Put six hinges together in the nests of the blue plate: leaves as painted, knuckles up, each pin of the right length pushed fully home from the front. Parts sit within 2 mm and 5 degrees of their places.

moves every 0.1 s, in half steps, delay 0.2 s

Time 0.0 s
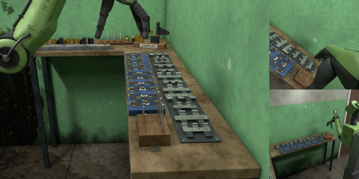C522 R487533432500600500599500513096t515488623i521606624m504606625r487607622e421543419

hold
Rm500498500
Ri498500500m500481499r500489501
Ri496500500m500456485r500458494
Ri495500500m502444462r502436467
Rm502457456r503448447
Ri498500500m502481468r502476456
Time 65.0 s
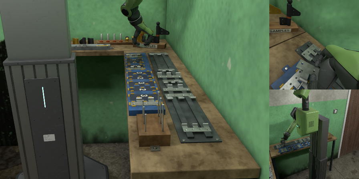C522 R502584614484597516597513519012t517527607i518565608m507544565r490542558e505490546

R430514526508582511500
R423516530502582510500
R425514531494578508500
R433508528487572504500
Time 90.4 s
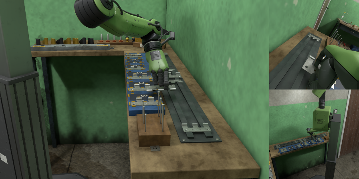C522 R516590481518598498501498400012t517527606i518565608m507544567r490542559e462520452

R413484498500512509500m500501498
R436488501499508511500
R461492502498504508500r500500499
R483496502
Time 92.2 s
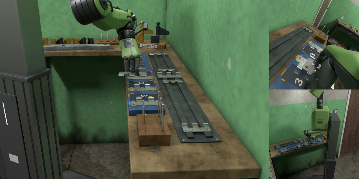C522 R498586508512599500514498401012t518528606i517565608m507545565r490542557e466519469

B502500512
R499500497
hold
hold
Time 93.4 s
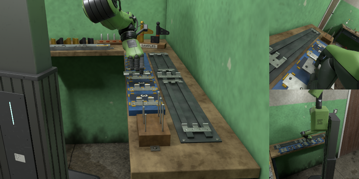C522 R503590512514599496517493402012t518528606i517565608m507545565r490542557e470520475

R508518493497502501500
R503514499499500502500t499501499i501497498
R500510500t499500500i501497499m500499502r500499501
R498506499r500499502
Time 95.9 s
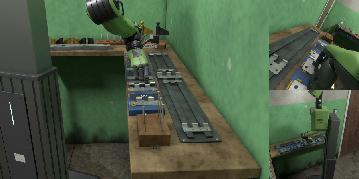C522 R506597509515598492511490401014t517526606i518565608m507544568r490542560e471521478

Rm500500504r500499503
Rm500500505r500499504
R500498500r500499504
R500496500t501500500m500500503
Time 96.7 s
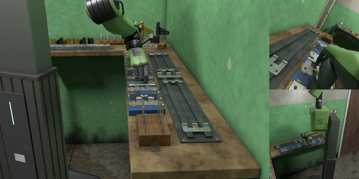C522 R506594509516598491511489401019t517523606i517570608m507544574r490540566e471521477

R519474533506500492500
R534480561510500494500
R550488582510500494500i500501500
R563494591508500497500t500499500
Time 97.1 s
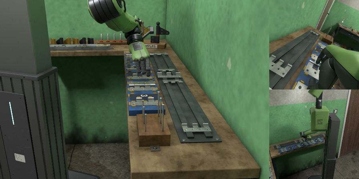C522 R510589517521598496511494401029t516517607i516578607m507544574r490541566e474521480

R566494589504498500500
R562492580504498502500
R553490571504498502500
R539488554504496502500
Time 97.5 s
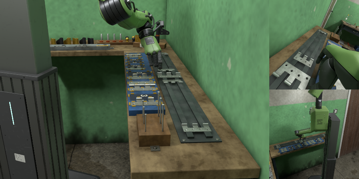C522 R524588536521598500512498401030t516516607i516578607m507544574r490540566e481524497

R524490540504496502500
R512496520
R503498506
hold
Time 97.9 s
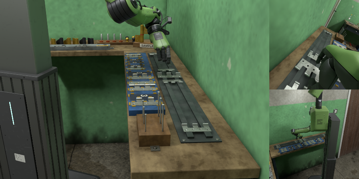C522 R530586545520598503513500401030t516516607i516578607m507544574r490540566e485524506

hold
hold
hold
B496500497
B483500489
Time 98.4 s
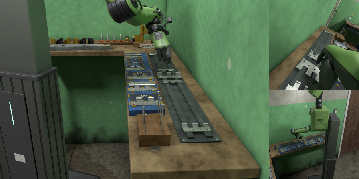C522 R530586545520598503514500401030t516516607i516578607m507544574r490540566e485524506

B469501481
B463501478
B469500482
B483500491
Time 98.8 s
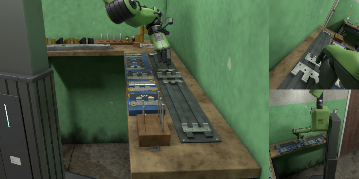C522 R529586532520598501509500400030t516516607i516578607m507544574r490540566e481524491

hold
hold
hold
hold
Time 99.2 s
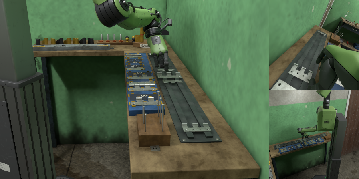C522 R526586522520598502507500400030t516516607i516578607m507544574r490541566e479524486

hold
hold
hold
hold
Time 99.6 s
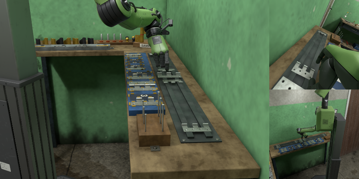C522 R526586522520598502507500400030t516516607i516578607m507544574r490541566e479524486

hold
R505506494
R511512492
R520520492
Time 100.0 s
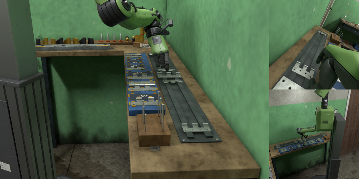C522 R527586522520598501507500400030t516516607i516578607m507544574r490541566e479524486

R527526492
R525530491
R521532491
R512528490
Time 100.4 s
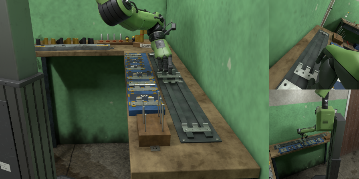C522 R532591520520598501507500400030t516516607i516578607m507544574r490541566e481523488

R505522496501500503500
R500518500500500504500
R500516500
R500512500499500502500
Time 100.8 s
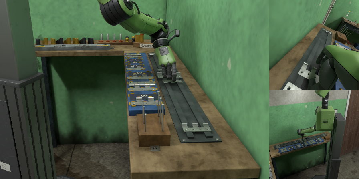C522 R534597519519598502507500400030t516516607i516578607m507544574r490541566e481523491

R500508500499500502500
hold
R499502502
R499502502500500500500t500503499i500496500
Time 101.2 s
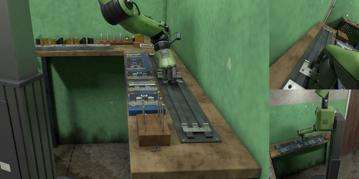C522 R534600519517599501507500400030t516516607i516578607m507544574r490541566e481524492

Rt500505499i500495500
hold
Rt501504500i501495500
Ri501495500
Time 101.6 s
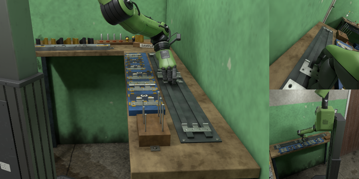C522 R534600519517599501507500400025t516519606i516574607m507544574r490541566e481524492

Rt500501500
Rt499500500i500499500
Rt499502499i500498499m500500497r500500497
Rt500503499
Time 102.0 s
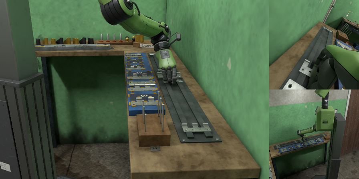C522 R534600519517599501507500400022t517520606i517571608m507544574r490541566e481524492

Rt501504499i501495499m500500497r500500497
Rm500500497r500500497
Rm500500497
Rm500500497r500500497
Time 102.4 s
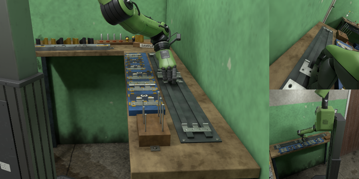C522 R534600519517599501507500400022t517521606i517571608m507544571r490541563e481524492

R500498500t499504499m500500497r500500497
R500494500
R500490500499500497500m500500497r500501498
R500484500500500496500
